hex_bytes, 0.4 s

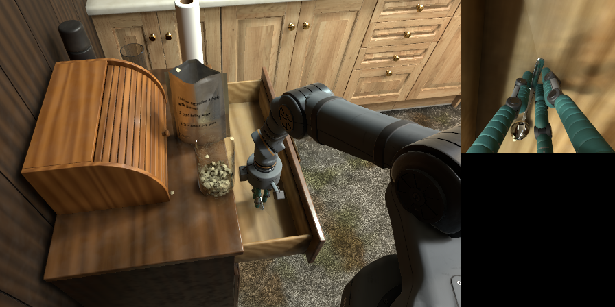R 97 927 544, 0 100 0, -37 0 -93, 20. Base. Camera 1587, 0 78 62, 100 0 0

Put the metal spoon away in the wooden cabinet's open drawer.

800800800800800800B75800800800
